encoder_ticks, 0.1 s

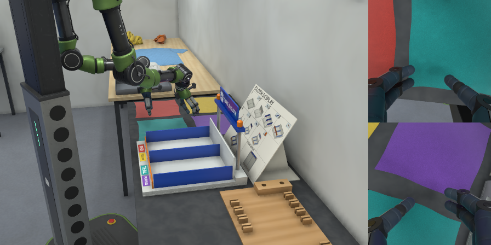R joints -13 7 74 27 -62 88, 560 -100 83, 31 -21 -93, -3 -98 21, 47, tips 0 -33 146, 12 32 147, -12 31 147. L joints -18 -4 89 35 -88 74, 403 57 87, 12 3 -99, -50 -86 -8, 47, tips 0 32 146, 12 -32 147, -12 -32 147. Torso joints 837. Base. Camera -514 -1456 795, 55 73 -41, 79 -61 -2
1895,2132,2893,2355,1347,3047,47,0,-33,146,12,32,147,-12,31,147,1840,1998,3066,2450,1042,2891,47,0,32,146,12,-32,147,-12,-32,147,837,0,0,2048

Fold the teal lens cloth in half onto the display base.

1902,2135,2865,2392,1380,3149,47,0,-33,146,12,32,146,-12,31,147,1811,1991,3042,2464,1068,2911,48,0,33,146,12,-32,147,-12,-32,147,837,0,0,2048
